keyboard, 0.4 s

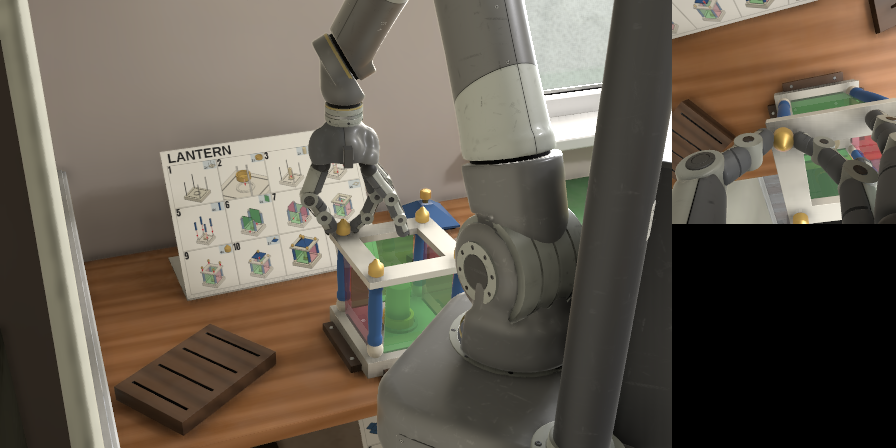R 8 591 1216, -1 100 0, 99 1 11, 18, tips 0 -23 176, 30 95 176, 0 19 178, -30 95 176. Base. Camera 793, 0 44 90, 100 1 0

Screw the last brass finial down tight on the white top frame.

> a1 s1 e44 x15
